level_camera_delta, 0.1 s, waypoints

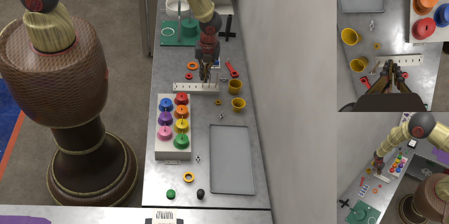R 144 990 982, 0 100 5, -100 0 3, 1. Camera 1093, 0 78 62, 100 0 0

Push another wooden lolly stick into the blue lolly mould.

R496455495500500500499
